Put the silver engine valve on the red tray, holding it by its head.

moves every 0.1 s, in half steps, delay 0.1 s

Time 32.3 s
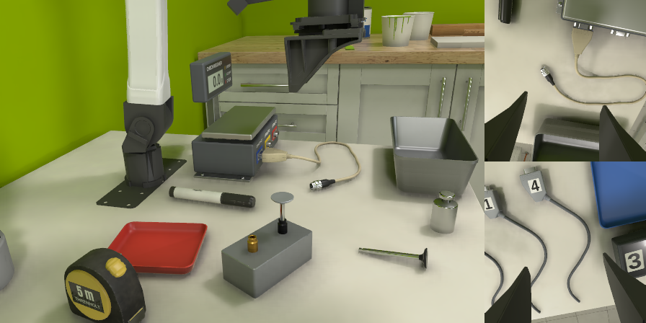C522 R495544245499600502529499596075 L520532408499600499527502596075

hold
L496504484497500492500
L490508459494500481500
L479514430490500465500
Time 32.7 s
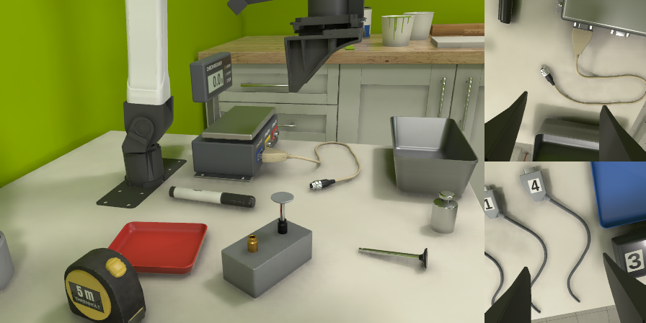C522 R495544245499600502529499596075 L520532408499600499527502596075

L470510401487500449500
L468504385482496438500
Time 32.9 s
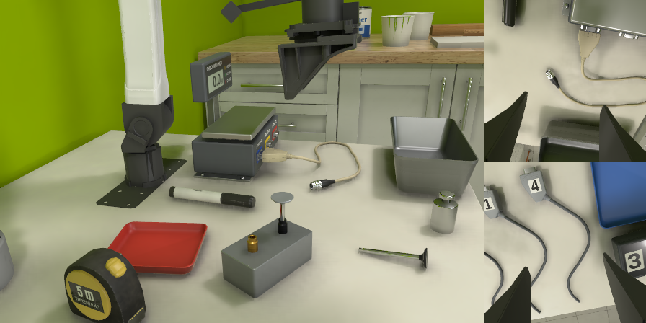C522 R495544245499600502529499596075 L518535404504600498529501596075

L476502378479492434500
L480506377477488434500
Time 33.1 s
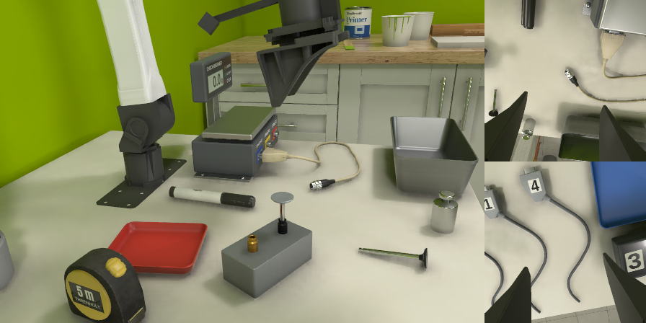C522 R495544245499600502529499596075 L513535395517598493533501594075

L482510377479486434497
L484512379479484434500
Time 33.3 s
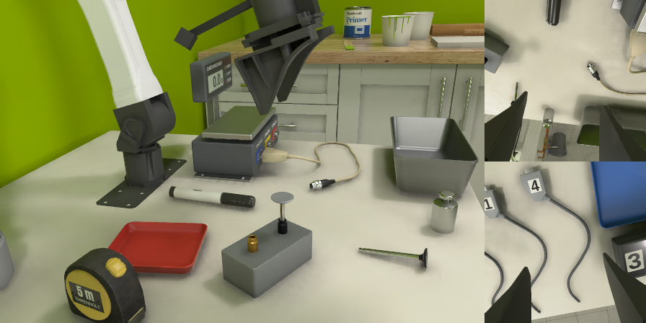C522 R495544245499600502529499596075 L508536384532594487535501594075

L488510385477482434500
L497508390477480432500
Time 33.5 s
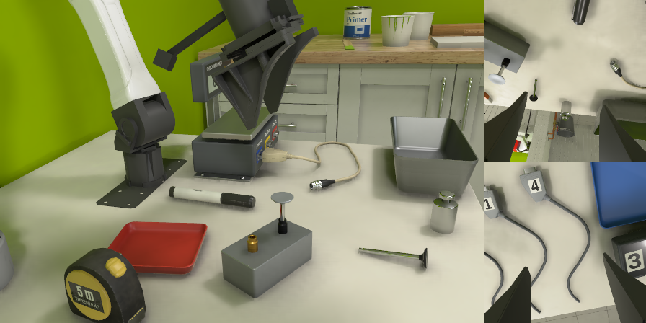C522 R495544245499600502529499596075 L505537378541590483537500593075

L505510395475476432496
L512510400475476432500
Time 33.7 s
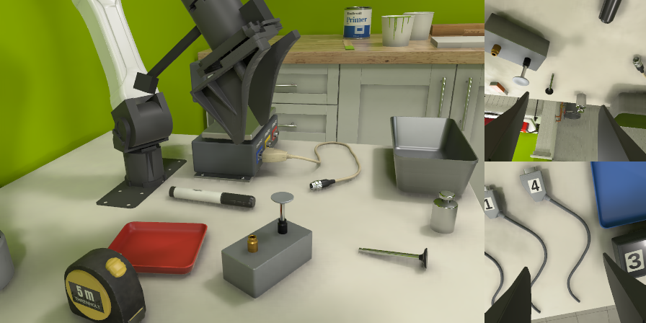C522 R495544245499600502529499596075 L503539370552583479538499592071

L517510408473476432500
L524508421471478437500
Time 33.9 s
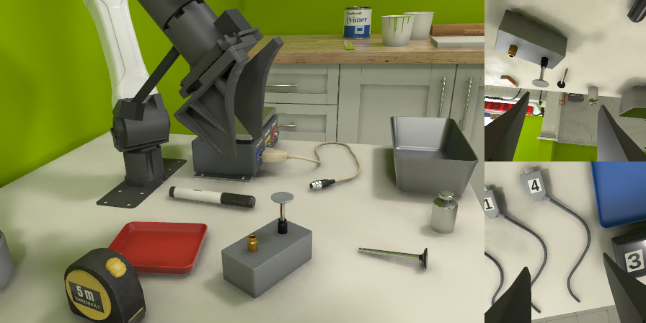C522 R495544245499600502529499596075 L501541361565573476537497593071

L530506437474478444500
L532504455477480456500
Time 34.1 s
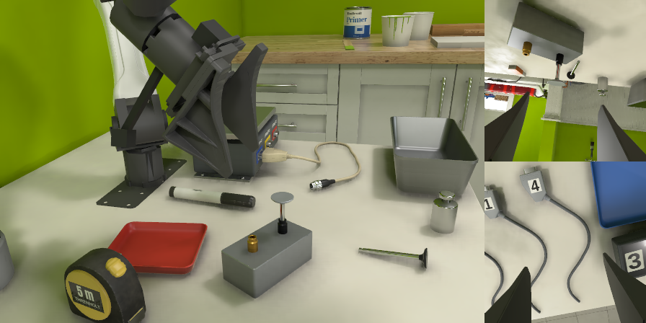C522 R495544245499600502529499596075 L500543357571565474536497593071

L529496471
hold
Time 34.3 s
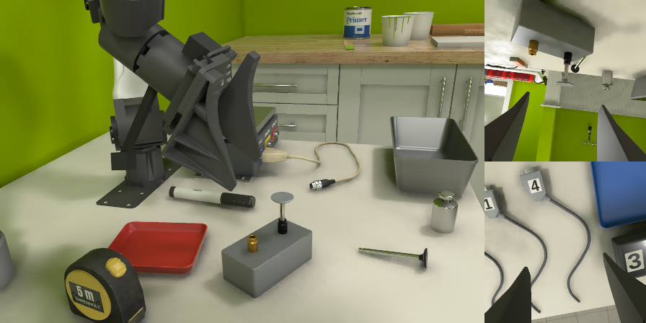C522 R495544245499600502529499596075 L502544354578558474533497594071

hold
L514498495
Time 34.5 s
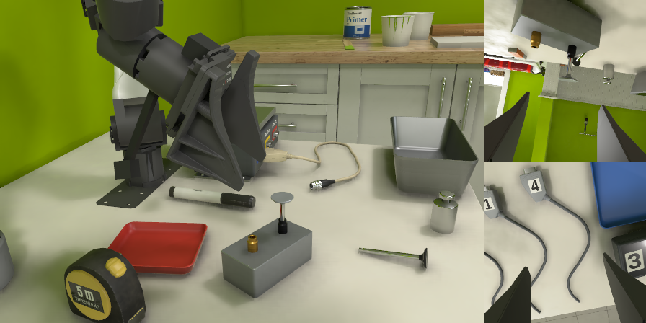C522 R495544245499600502529499596075 L503543353581553474531499595071

L514518497498498498500
L520538498500502502500
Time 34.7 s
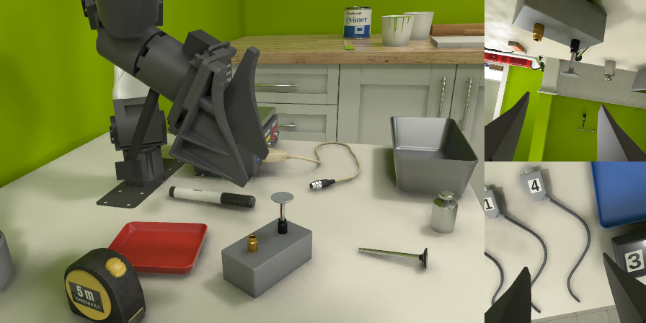C522 R495544245499600502529499596075 L504542352582551474530500595071

L526552499503504506500
L530558497503508510491
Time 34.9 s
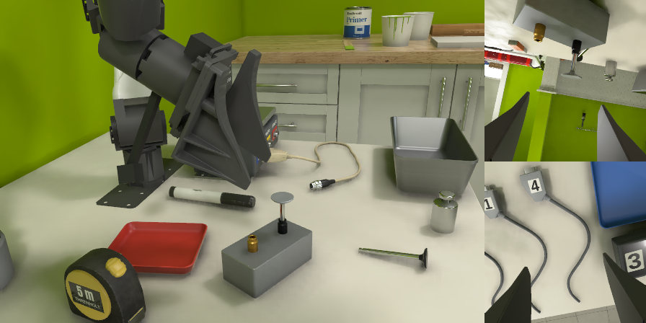C522 R495544245499600502529499596075 L505544352582551475529501596071

L527552491
L522542484499512506489
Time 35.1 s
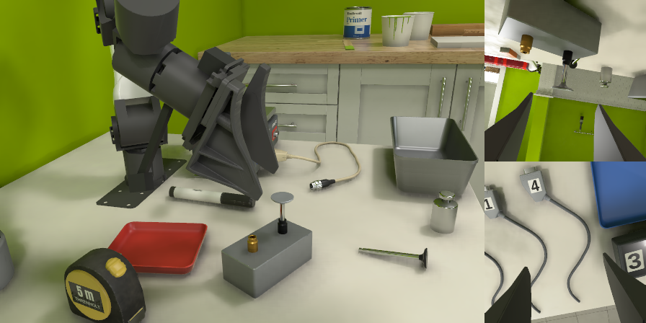C522 R495544245499600502529499596075 L508549354581554476528500596062

L518534482
L514528482
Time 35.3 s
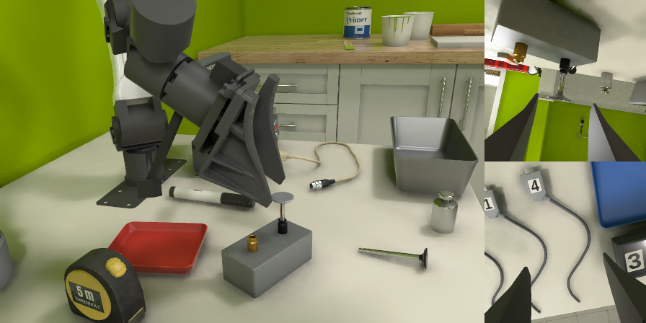C522 R495544245499600502529499596075 L510551353580555475530500596054

hold
hold
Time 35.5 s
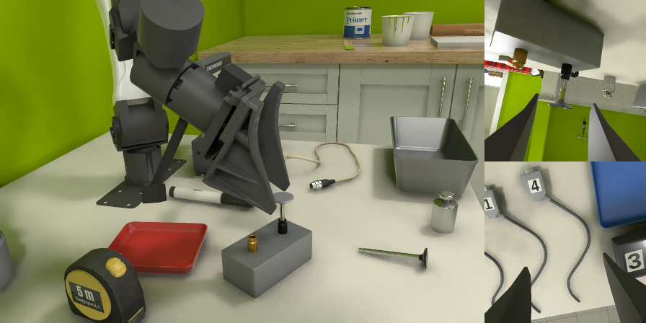C522 R495544245499600502529499596075 L511552352579555474531501595054

hold
hold
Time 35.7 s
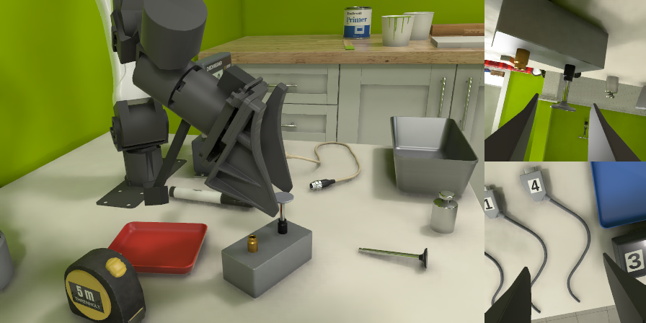C522 R495544245499600502529499596075 L511552351579554472532502595054

L502514498
L502516500
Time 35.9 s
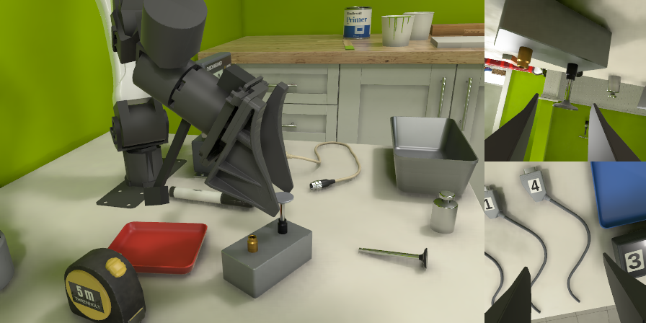C522 R495544245499600502529499596075 L511552351579554472532502595054

L502518500
L502516500
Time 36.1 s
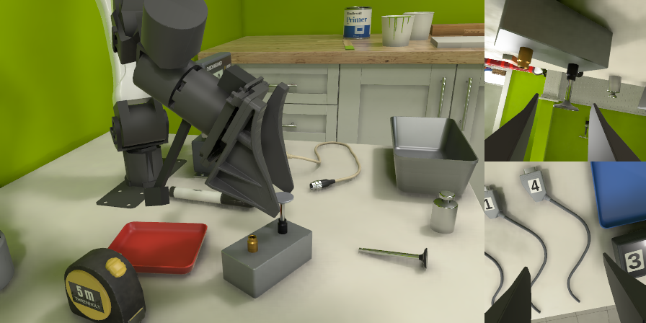C522 R495544245499600502529499596075 L511552351579554472532502595054

hold
L500512500502502502494
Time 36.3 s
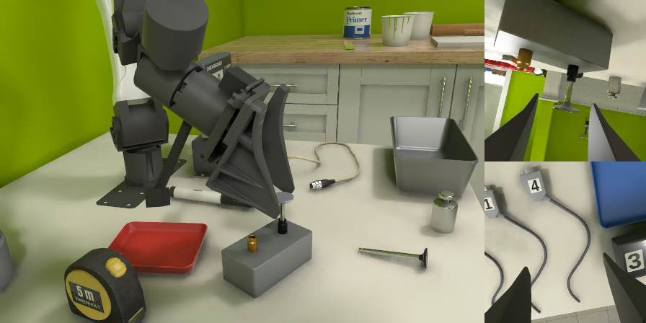C522 R495544245499600502529499596075 L511552350579554472532502595054

L500512502
L500512502502502502494
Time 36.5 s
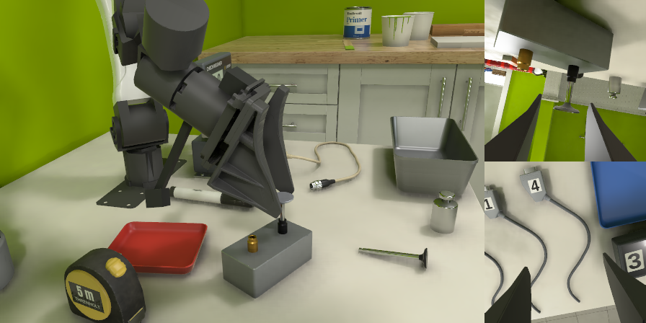C522 R495544245499600502529499596075 L511552350579554472532502595048

hold
L500512502502502502494
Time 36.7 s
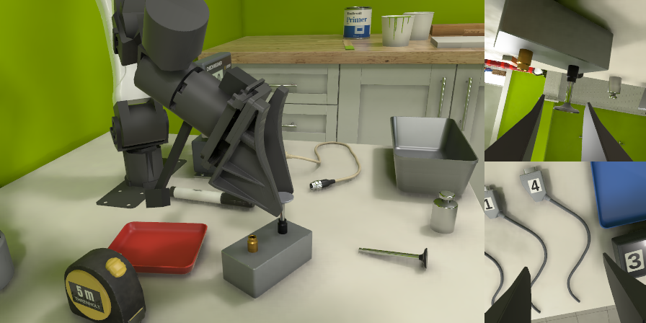C522 R495544245499600502529499596075 L511552350579554472532502595042

hold
L500512502502502502494
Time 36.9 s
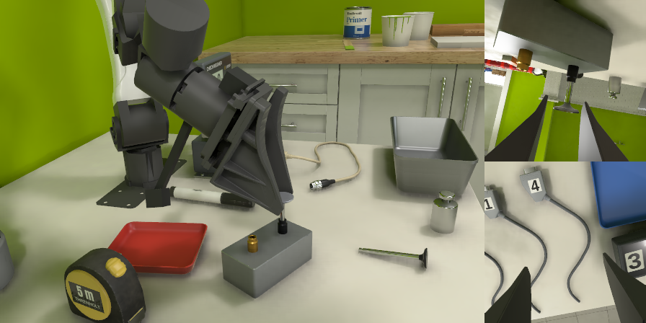C522 R495544245499600502529499596075 L511552350579554472532502595036

hold
L500512502502502502494
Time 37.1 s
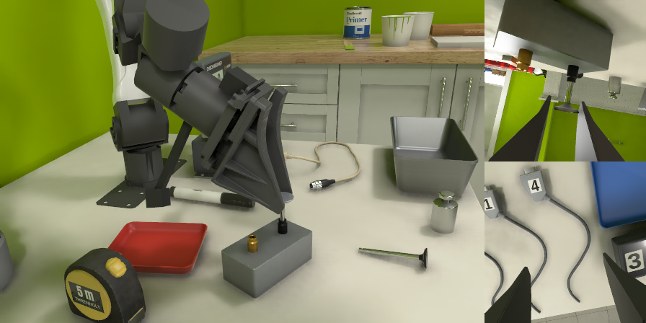C522 R495544245499600502529499596075 L511552350579554472532502595030

hold
L498512500502502502494
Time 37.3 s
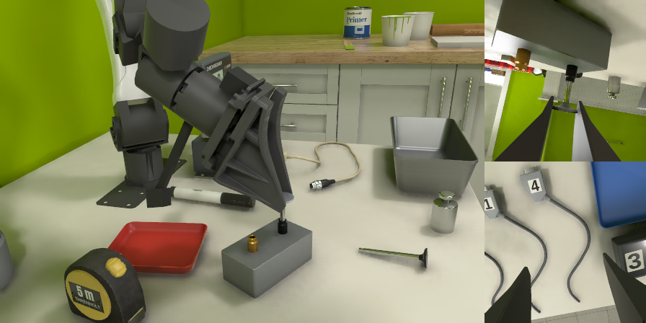C522 R495544245499600502529499596075 L512552351579554472532502595025

hold
L498508500
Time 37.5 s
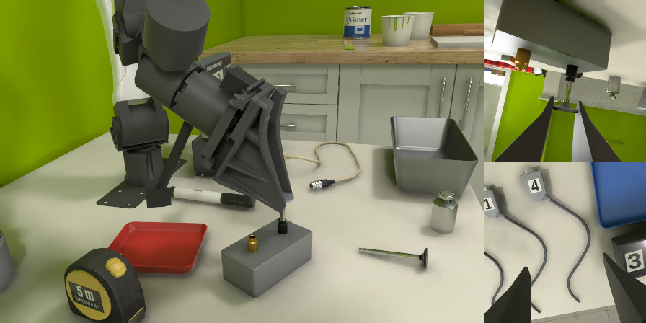C522 R495544245499600502529499596075 L512552351579554472532502595024

L498488500
L498466500
L498440498
L498416496502502504500
